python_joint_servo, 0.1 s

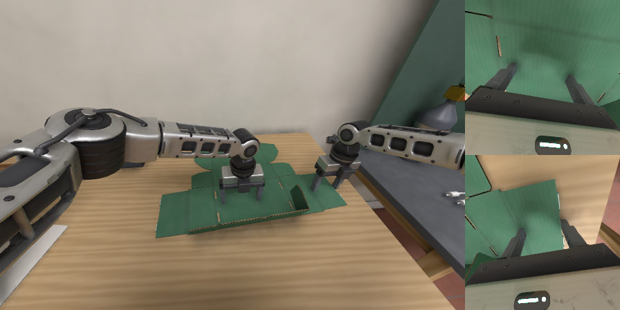R joints 85 49 -104 73 95 -71 15, 513 -333 15, -1 6 -100, 14 -99 -6, 71. L joints 89 -2 -112 65 98 -69 70, 477 -45 15, 1 0 -100, 6 -100 0, 100. Torso joints 364. Base. Camera 125 -4 469, 78 -3 -62, -4 -100 0
right.servo_j([1.477, 0.864, -1.817, 1.275, 1.664, -1.235, 0.257])
right.gripper.move(0.071)
left.servo_j([1.545, -0.036, -1.959, 1.133, 1.711, -1.208, 1.214])
left.gripper.move(0.100)
torso.move(0.364)
base.move(0.000, 0.000, 0.000)

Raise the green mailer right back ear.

right.servo_j([1.475, 0.862, -1.812, 1.290, 1.671, -1.234, 0.268])
right.gripper.move(0.070)
left.servo_j([1.543, -0.034, -1.961, 1.133, 1.709, -1.206, 1.212])
